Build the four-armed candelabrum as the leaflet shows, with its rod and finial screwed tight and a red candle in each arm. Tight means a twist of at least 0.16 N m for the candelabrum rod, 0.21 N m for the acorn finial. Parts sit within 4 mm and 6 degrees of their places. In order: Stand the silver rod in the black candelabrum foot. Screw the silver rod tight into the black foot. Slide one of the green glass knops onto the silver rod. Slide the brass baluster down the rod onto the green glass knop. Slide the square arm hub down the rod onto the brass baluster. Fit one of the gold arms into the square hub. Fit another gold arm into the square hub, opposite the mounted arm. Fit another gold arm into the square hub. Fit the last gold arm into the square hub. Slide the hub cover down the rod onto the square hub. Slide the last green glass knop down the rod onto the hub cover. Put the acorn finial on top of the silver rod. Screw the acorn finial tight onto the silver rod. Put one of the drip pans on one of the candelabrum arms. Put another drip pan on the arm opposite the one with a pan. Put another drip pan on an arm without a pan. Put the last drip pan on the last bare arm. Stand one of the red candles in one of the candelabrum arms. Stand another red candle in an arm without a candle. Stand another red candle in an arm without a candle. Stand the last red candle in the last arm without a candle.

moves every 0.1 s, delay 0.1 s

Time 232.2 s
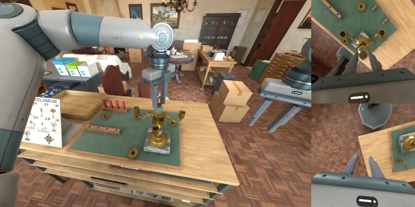C537 R598577314500600500415500552047e658523256 L504574344500600500573500569031e420504326

hold
L499499499500511500500
L499499499500532500500
L499500499500551500500
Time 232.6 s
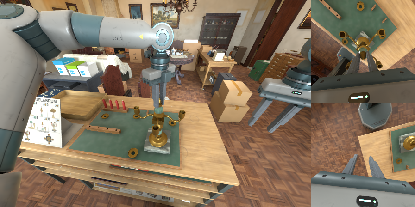C537 R598577314500600500415500552047e658523256 L504574344500600500577500564025e420504326

L499500499500563500500
L499500499500566500500
L499500499500567500500e501520509
L499500499500567500500
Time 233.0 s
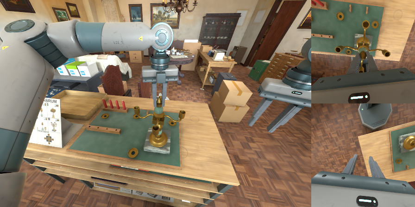C537 R598577314500600500415500552047e658523256 L504574344500600500600500500025e420510329

L499500499501568500500
L499500499501568500500
L499500499501568500500
L500500499501568500500
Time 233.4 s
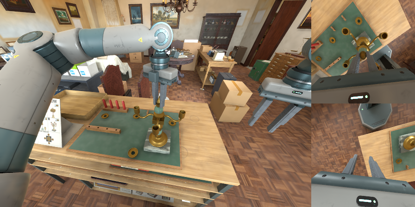C537 R598576314500600500415500552047e658523256 L504574344500600500572500430025e420516331

L500500499501568500500
L500500499501568500500
L500500499501568500500e504516506
L500500499501568500500
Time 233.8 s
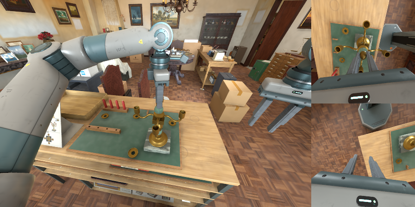C537 R598576314500600500415500552047e658523256 L504574344500600500502500400025e421523334

L500500499501568500500e501502501
L500500498501567500500
L500500498501567500500e501502501
L500500498500568500500e501499500
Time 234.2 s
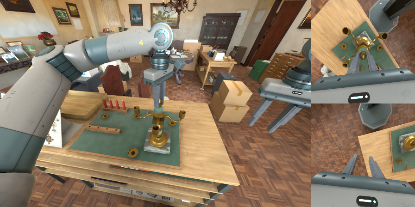C537 R598577314500600500415500552047e658523256 L504574344500600500432500427025e421526335

L500500498500568500500e500500500
L500500498500568500500
L499500498500568499500e499498499
L499500498500568500500
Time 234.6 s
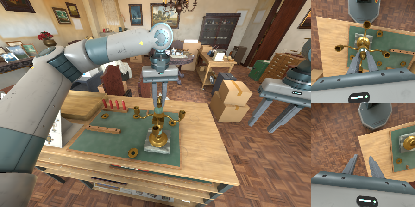C537 R598577314500600500415500552047e658523256 L504574344500600500400500496025e421526335

L499500498500568500500e501503501
L499500498500568500500e500499500
L499500498500568500500
L499500498500556500500e500503501
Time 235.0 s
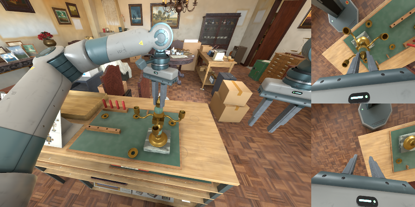C537 R598577314500600500415500552047e658523256 L504574344500600500426500567025e421526335

L499500498500536500500
hold
hold
hold
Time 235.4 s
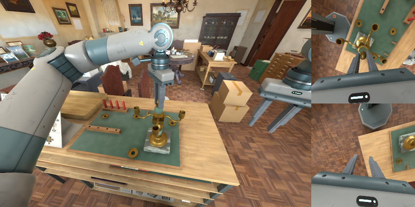C537 R598577314500600500415500552047e658523256 L504574344500600500459500591025e421526335

hold
L499500498500500499514
L499500498500500499513
L499499499500496500500
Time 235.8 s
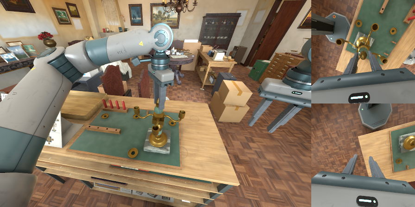C537 R598577314500600500415500552047e658523256 L504575343500600500459500591038e421527335

L499499499500476500500
L499499499500454500500
L499499499500437500500e497483494
L498499499500430500500
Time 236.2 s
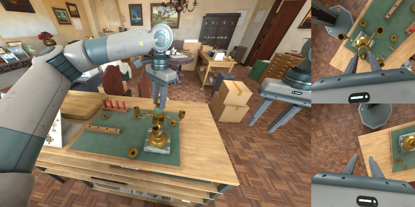C537 R598577314500600500415500552047e658523256 L504575344500600500433500575038e421526335

L498498499500428499500
L499498499500427499500
L499499499500427499500e499481493
L499499499500427500500
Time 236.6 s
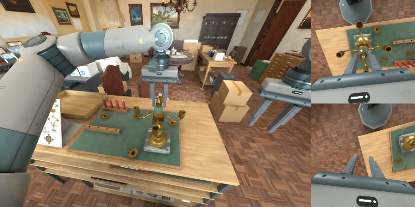C537 R598576314500600500415500552047e658523256 L504574344500600500400500502038e420519333

L499499499500427500500
L499499498500427499500e500480491
L499499499500427499500
L498499499500427499500e501477489
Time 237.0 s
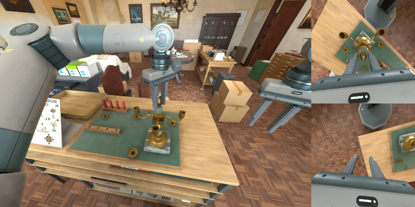C537 R598577314500600500415500552047e658523256 L504575344500600500432500427038e420512330

L498499499500427499500
L499499499500427499500
L499499499500427499500e505477488
L499499499500427500500
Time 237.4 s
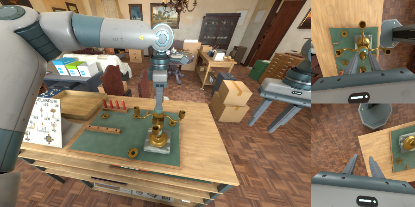C537 R598577314500600500415500552047e658523256 L504575344500600500508500400038e420505326

L499498499500427500500
L499499499500428500500e508475485
L499499499500428499500
L498499499500427499500
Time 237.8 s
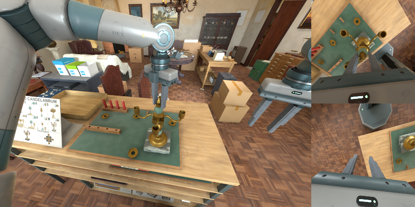C537 R598577314500600500415500552047e658523256 L504575344500600500573500431038e422496321

L499499499500427499500e513473481
L499499499500427500500
L499499499500427500500
L499498499500427500500
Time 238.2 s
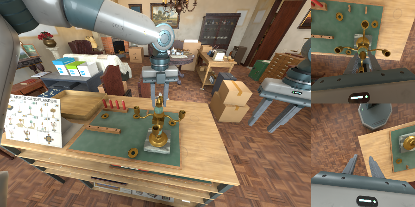C537 R598576314500600500415500552047e658523256 L504575344500600500600500508038e426487315

L499498499500427500500
L498499499500431500500
L499499499500447500500
L499499499500467500500e514487488
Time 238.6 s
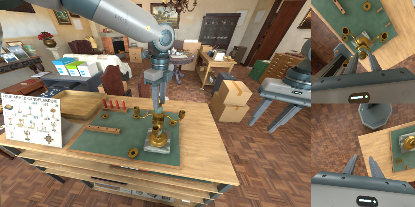C537 R598576314500600500415500552047e658523256 L504574344500600500554500584038e432478308

L499499499500484500500
hold
L498499499
L498499499500500500462
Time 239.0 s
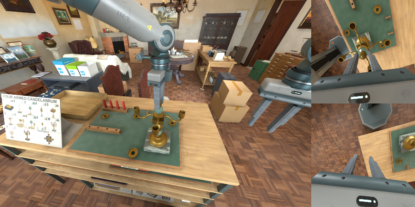C537 R597577314500600500415500552047e658523256 L504575344500600500535500594038e435475304

hold
hold
L499499499
L499499499500504500500
L499499499500522500500
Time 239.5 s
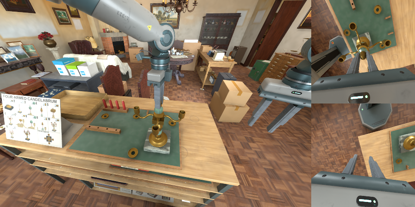C537 R598577314500600500415500552047e658523256 L504575344500600500535500594025e435475304

L499499499501544500500
L499499499500560500500
L499499499500567500500
L499499499500569500500
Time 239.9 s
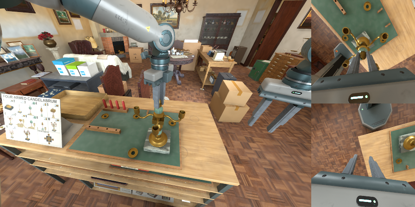C537 R598577314500600500415500552047e658523256 L504575344500600500568500573025e431479308

L499499499500570500500
L499499499500570500500e486528521
L499499499500570500500
L499499499500570499500
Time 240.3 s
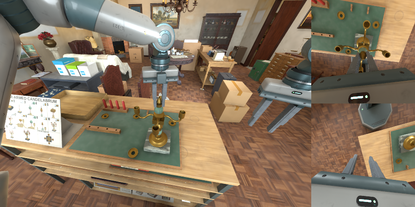C537 R598577314500600500415500552047e658523256 L504575344500600500600500503025e425488316

L500499499500570500500e492527518
L500499499500570500500
L500499499500570500500
L500499499500570499500e495526515
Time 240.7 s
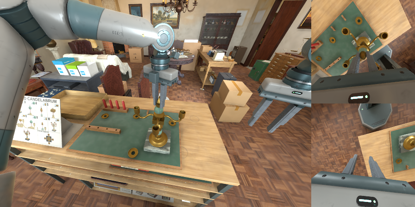C537 R598576314500600500415500552047e658523256 L504575344499600500571500430025e422497321

L500499499500570499500
L500499499500570500500
L500499498500570500500
L500499498500570500500e499524512
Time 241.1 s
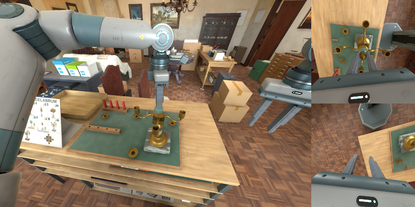C537 R598577314500600500415500552047e658523256 L504575344500600500499500400025e420505326

L500499498500570499500
L500500498500570500500e500522510
L500500498500570500500
L500500498500570500500
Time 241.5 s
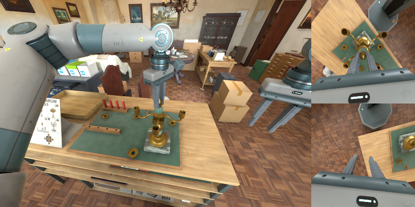C537 R598577314500600500415500552047e658523256 L504575344500600500428500431025e420513330

L500500498500570500500e502520508
L500500498500570500500
L499500498500570500500
L499500498500570500500
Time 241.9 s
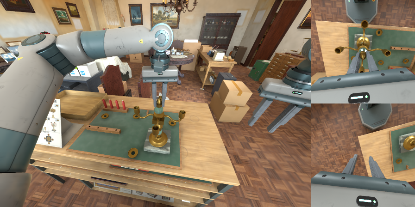C537 R598576314500600500415500552047e658523256 L504575344500600500400500504025e420519332

L499500498500570500500e503519507
L499500498500570500500
L499500498500567500500
L499500498500548500500
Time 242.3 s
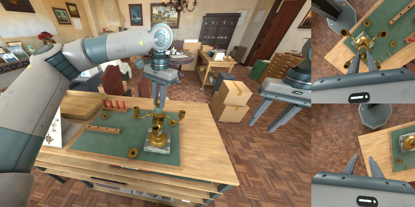C537 R598576314500600500415500552047e658523256 L504575344500600500433500574025e421525335

L499500498500526500500
hold
hold
L499500498500501500500
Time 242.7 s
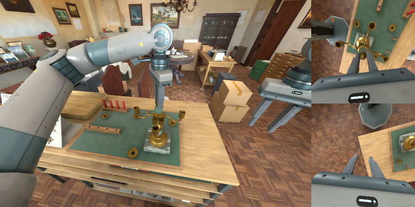C537 R598577314500600500415500552047e658523256 L504575344500600500469500595025e422529336

hold
hold
L499500499500500500515
L499500499500500500513
hold
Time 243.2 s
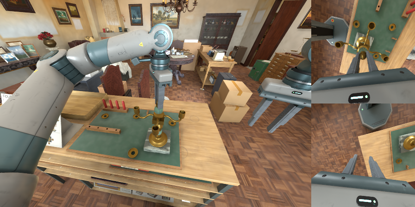C537 R598577314500600500415500552047e658523256 L504575344500600500470500595027e422529336

hold
L499499499500487499500
L499499498500465499500e498490497
L498498498500444500500
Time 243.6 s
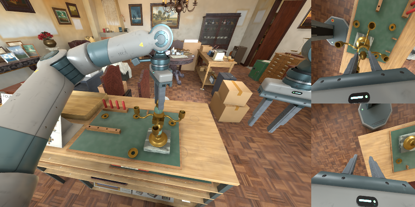C537 R598577314500600500415500552047e658523256 L504575344500600500468500595038e422529336

L498498498500433500500
L499499499500429500500e498482494
L499499499500428500500
L499499499500427500500
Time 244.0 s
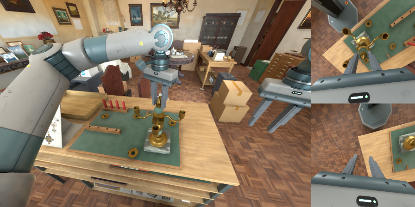C537 R598577314500600500415500552047e658523256 L504575343500600500415500553038e421523334

L499499499500427499500e498480492
L498499499500427499500
L498499499500427499500
L499498499500427499500
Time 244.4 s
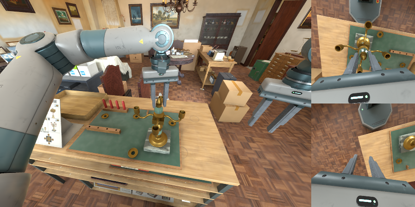C537 R598577314500600500415500552047e658523256 L504575344500600500404500473038e420516331

L499499499500427499500e501479491
L499499499500427500500
L499499499500427500500
L499499499500427499500e503478489
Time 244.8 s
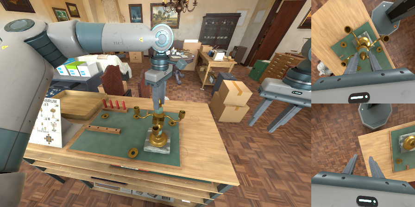C537 R598577314500600500415500552047e658523256 L504575344500600500456500410038e420509328

L499499499500427499500
L499498499500427499500
L499499499500427500500e507475486
L499499499500427500500
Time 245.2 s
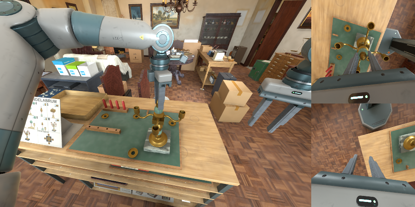C537 R598577314500600500415500552047e658523256 L504575344500600500537500407038e421502324

L499499498500427500500
L499498499500427500500e510474483
L498499499500427500500
L498499499500427500500
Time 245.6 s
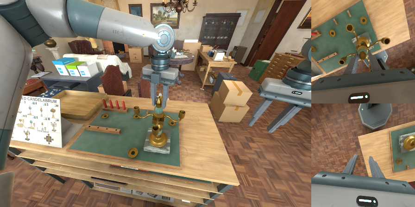C537 R598577314500600500415500552047e658523256 L504575344500600500594500466038e423493319

L499499499500428500500
L499498499501428500500e518472478
L499499499501427500500
L499499499500438500500
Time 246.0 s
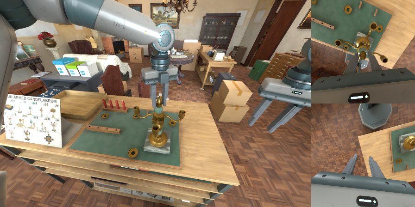C537 R598576314500600500415500552047e658523256 L504575344500600500589500546038e428484313

L498499499500456499500
L498499499500476499500
hold
hold
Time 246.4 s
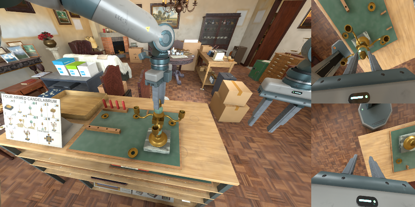C537 R597576314500600500415500552047e658523256 L504575344500600500549500587038e432477307

hold
L499499499500500500462
hold
L499499499
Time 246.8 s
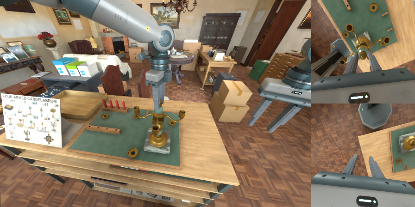C537 R598576314500600500415500552047e658523256 L504575344500600500546500589026e432477307

hold
L499499499500512500500
L499499499500533500500
L499499499500552500500
L499499499500563500500e486524522
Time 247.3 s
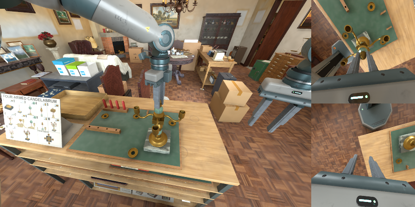C537 R598576314500600500415500552047e658523256 L504575344500600500557500582025e431478308

L499499499501567500500
L499499499501568500500
L499499499501569500500
L499499499501569500500
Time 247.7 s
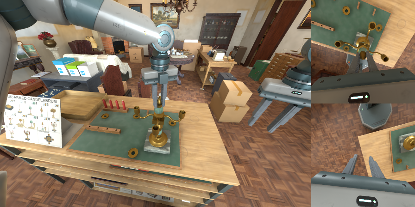C537 R598577314500600500415500552047e658523256 L504575343500600500595500532025e426486315

L499499499501569500500e491527518
L500499499500568500500
L500499499500568500500
L500499499500568500500e495526515
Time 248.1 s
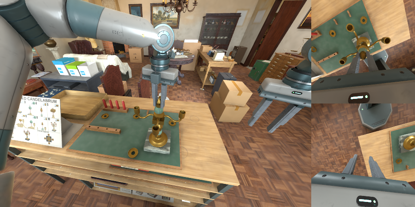C537 R598577314500600500415500552047e658523256 L504575343500600500585500447025e422495321

L500499499500569500500
L500499499500569500500
L500499499500569500500e497524513
L500499499500569500500
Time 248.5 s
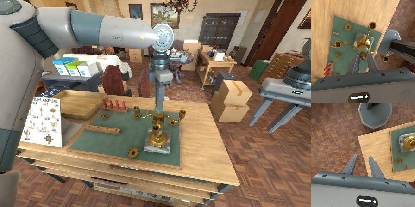C537 R598576314500600500415500552047e658523256 L504575344500600500522500402025e421503325

L500499498500569500500
L500500498500569500500e500522511
L500500498500568500500
L500500498500568500500
